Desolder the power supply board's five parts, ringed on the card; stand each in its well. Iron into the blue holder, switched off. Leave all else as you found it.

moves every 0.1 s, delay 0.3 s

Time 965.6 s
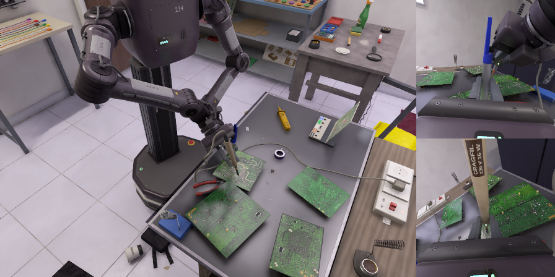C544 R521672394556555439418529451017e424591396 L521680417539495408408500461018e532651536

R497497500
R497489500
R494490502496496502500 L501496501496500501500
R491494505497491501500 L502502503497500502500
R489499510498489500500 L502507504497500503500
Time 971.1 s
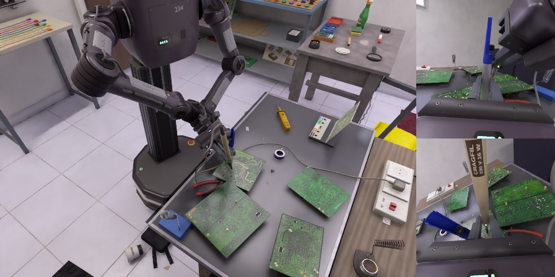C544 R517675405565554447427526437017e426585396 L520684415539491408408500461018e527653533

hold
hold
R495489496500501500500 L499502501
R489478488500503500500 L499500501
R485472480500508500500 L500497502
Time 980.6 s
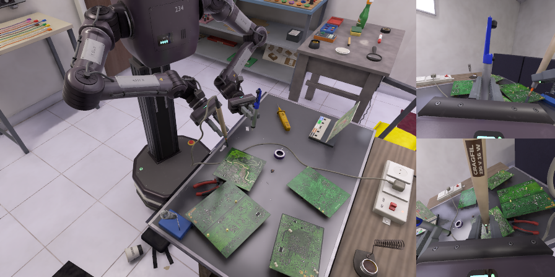C544 R513660420565554447427526437017e414596395 L543661443539493408408500461018e553631560

L505499506500498503500
L511497513499495507500
L517496519499493511500
L521496523499491513500
L522495524498490514500
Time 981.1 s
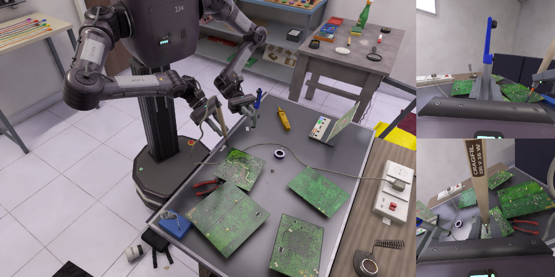C544 R513660420565554447427526437017e414596395 L544661444540493409408498460018e553631561

L523496524499490515500
L523496524499490515500
R500498502 L522496525499490514500
R505492510499499497500 L521495524499490514500e502483515
R511484520498497494500 L521496525499490515500e503480514
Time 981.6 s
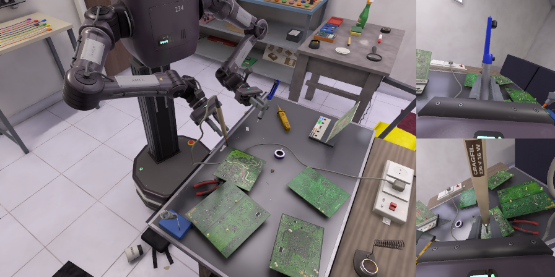C544 R513660420565554447427526437017e414596395 L556659456555504417420475446018e554624568

R518475531496494491500 L522497525499490515500
R523470538495493489500 L522496525499490514500
R525467540495492489500 L521496525499490514500
R524467540495492489500 L521496525499490514500
R523467540495492488500 L520496524499490514500
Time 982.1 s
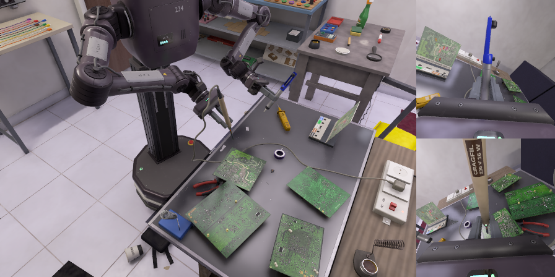C544 R518654428572547449433530432017e424591396 L568657470567520428442453433018e557612576

R523466540496492488500 L519496524499490515500
R523466540496492488500 L520496524499490515500
R522467540495493488500 L519496524499491515500
R522467541495493488500 L518496524499491515500
R522466540495492488500 L518497525499490515500
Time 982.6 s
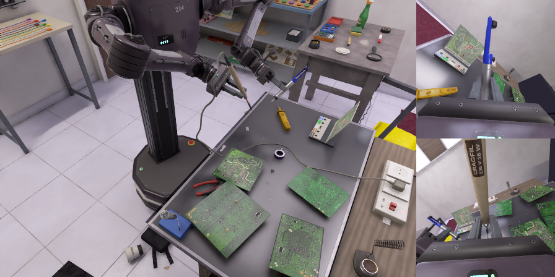C544 R532636451587525458451536421017e448577405 L581655484571538441471439426018e560589582

R520464537495492489500 L519497525499490515500
R517462533496494489500 L518497525499490515500
R513458526497495490500 L518497526499490516500e479480510
R509454520498496491500 L518497526499490516500e481488512
R503450512499497493500 L518496525500490515500
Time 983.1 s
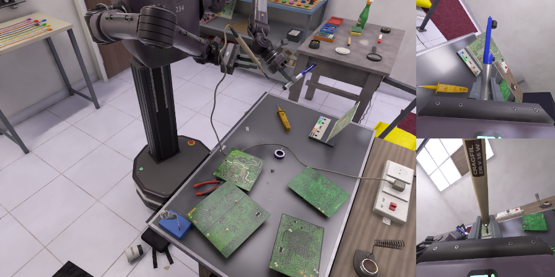C544 R545617473595501470472538412017e464565421 L593654497568556453503434425018e552558585

R500446506499499494500 L518496525500489515500
R498444502499500493500 L517496524499489515500
R498445500500499493500 L516496523499491514500
R496445499500499493500 L514496521499492512500
R494446495500500493500 L511497516500493510500
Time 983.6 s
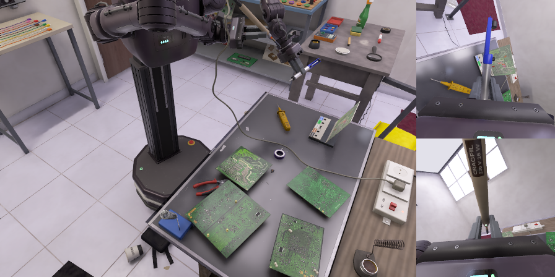C544 R550591483596485476483539409017e463557424 L604652511557574464537438431018e542549589

R491448489500501494500 L507497510500496506500
R489449484500502494500 L503498506500498503500
R486450479500502493500 L501498503500499501500
R485451477499502493500
R484452476499502494500
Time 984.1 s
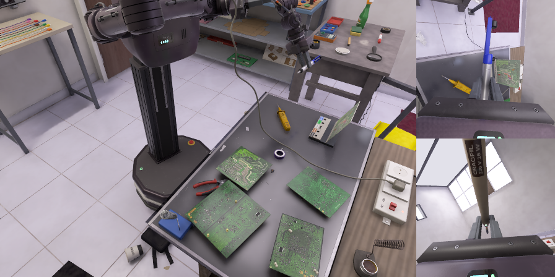C544 R548561480593473475488541410017e455556416 L611651521545584470558447438018e540548589

R484454477500502494500
R486460479500502495500
R489466483500502495500e489506492
R492477489e493503496
R494486493499501498500e495498498
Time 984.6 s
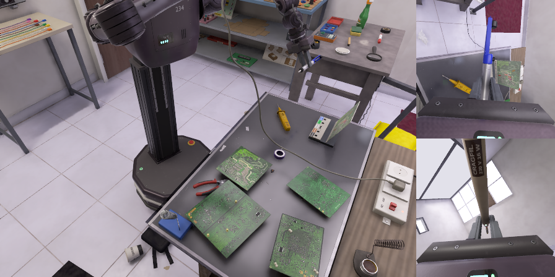C544 R541535467588462472489542410017e444558407 L612651522544585470559448439018e540548589

R495491498e497497499
hold
R498500500500500500500
hold
hold
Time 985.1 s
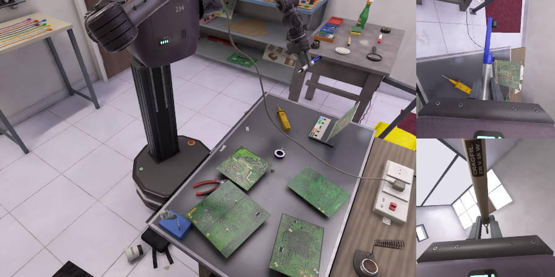C544 R538523461586458470489542410017e440560405 L612651522544585470559448439018e540548589

hold
R497499501 L498498500
hold
L498498500
L498499500
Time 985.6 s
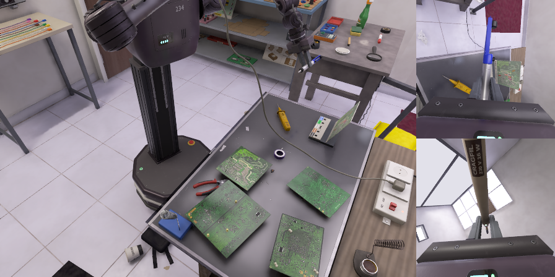C544 R538523461585458470489542410017e440559405 L612651522544585470559448439018e540548589

hold
hold
hold
hold
hold
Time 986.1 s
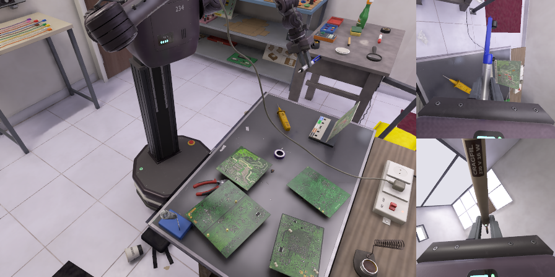C544 R538523461585458470490542410017e440560405 L611651521544585470559448439018e540547589

hold
hold
hold
hold
hold
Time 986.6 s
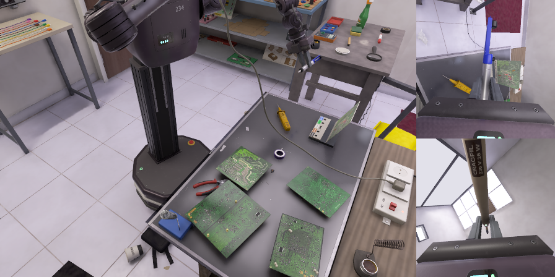C544 R538523461585458470490542410017e440560405 L611651521544585470559448439018e540547589

hold
hold
hold
hold
hold
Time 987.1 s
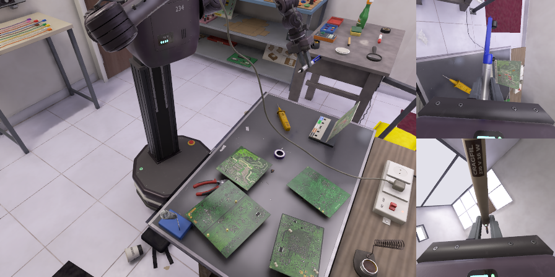C544 R538523461585458470490542410017e440560405 L611651521544585470559448439018e540547589

hold
hold
hold
R492500489
R487501475500502501500
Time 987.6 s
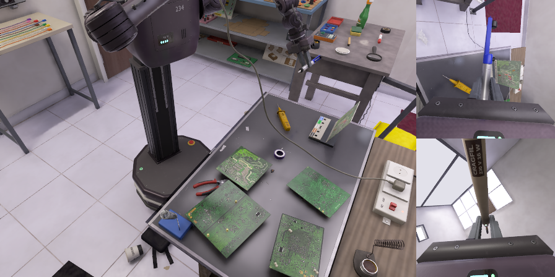C544 R538523461585458470490542410017e440560405 L611651521544585470559448439018e540547589

R482503462501503501500
R478505455501503501500
R477504452501503500500
R477504452501503501500
R478504452501503501500e450508496
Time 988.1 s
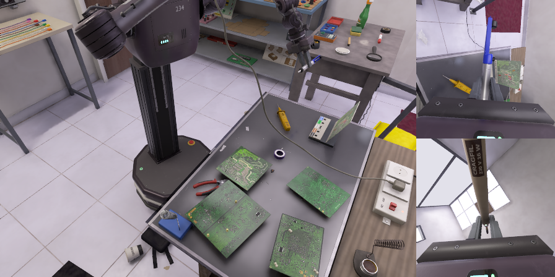C544 R534525451585459468487543411017e431564400 L611651521544585470559448439018e540547589

R478505452501504501500e451508500
R477503452501504501500e454510503
R478505452501503501500e458513505
R478507453501503501500e460511508
R477510454501504502500
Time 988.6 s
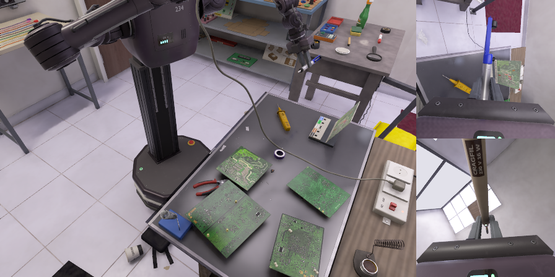C544 R522527424583460462481545413017e403569396 L611651521544585470559448439018e540548589

R478513456502504503500
R479516457503503503500
R479521459503503504500
R478525461504503505500
R479529463504503506500
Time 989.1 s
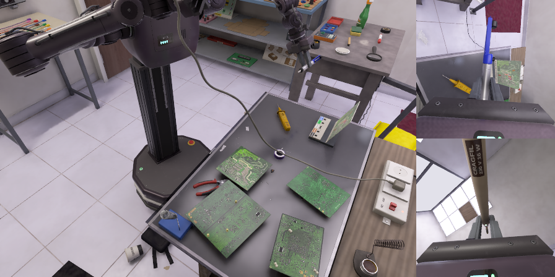C544 R511533398582464455474546415017e381575400 L611651521544585470559448439018e540548589

R479532464505503506500
R480534465505503506500
R480536466505503507500
R480537467506503508500
R479537466506503508500
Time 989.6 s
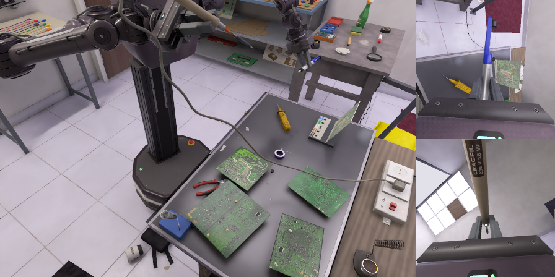C544 R500548376582476448465550421017e366581408 L611651521544585470559448439018e540548589

R480537467506503507500
R480537467506503507500
R479537467506504508500
R479538469506504508500
R480538473507503508500
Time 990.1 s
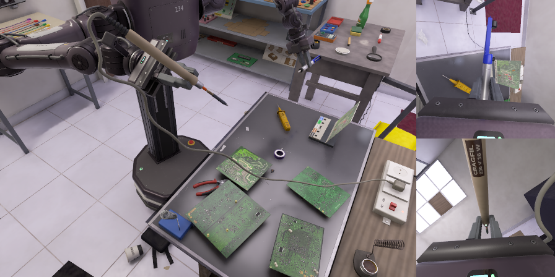C544 R490569356581493442454553429017e359583414 L611651521544585470559448439018e540548589

R480539476508503508500
R479540480509504509500
R479541484510504510500
R479541488511504510500
R480542491511505510500
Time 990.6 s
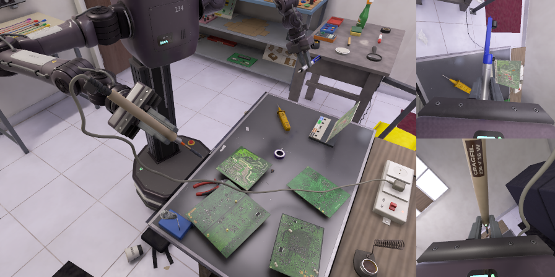C544 R479591339577513438442554439017e357584416 L611651521544585470559448439018e540548589

R479542494512505510500
R479543498513505511500
R479543499514505511500
R480542499514505511500e508498492 Le501500500
R479542499514505511500
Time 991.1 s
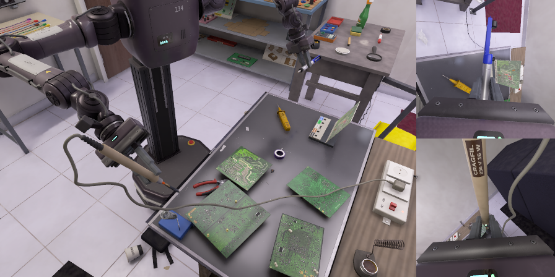C544 R468615333567540438427553456017e357585416 L611651521544585470559448439018e540548589

R480540500513504510500
R483538502511504509500
R488530503508503507500
R495524506504502504500
R502521509502501502500
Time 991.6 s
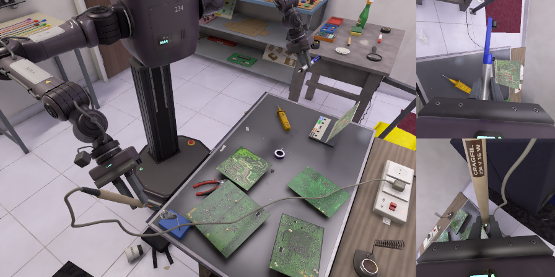C544 R457639332550568447414545476017e361585412 L611651521544585470559448439018e540548589

R504515509
R503509506
R501504503
hold
hold
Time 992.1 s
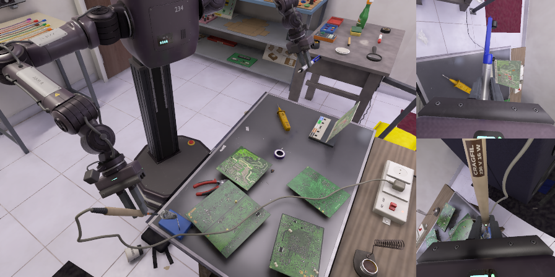C544 R455653335543576452410540483017e364586410 L611651521544585470559448439018e540548589

R499499501
hold
R500499501
R501499501
hold
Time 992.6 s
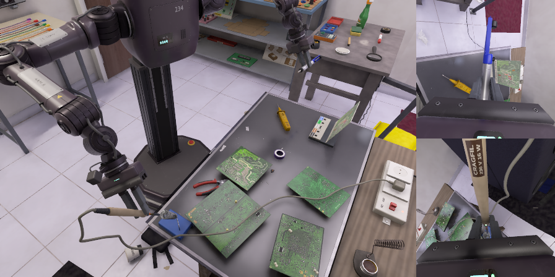C544 R455654335543576452410540483017e364587410 L611651521544585470559448439018e540548589

hold
hold
hold
hold
hold
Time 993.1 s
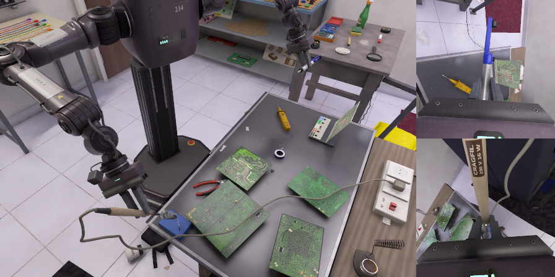C544 R456654335543576452410540483017e364587410 L611651521544585470559448439018e540548589

hold
hold
R503506505
R508513510499499500500
R509517512
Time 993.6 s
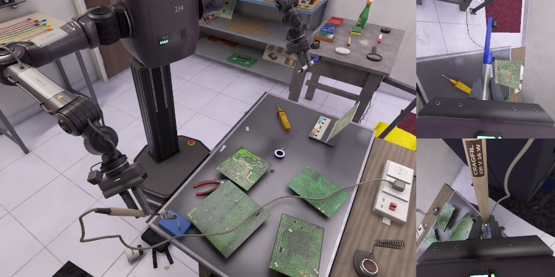C544 R456654335543576452410540483017e364587410 L611651521544585470559448439018e540548589

R507518512
R506520512
R507520512
R507519511
R505516509
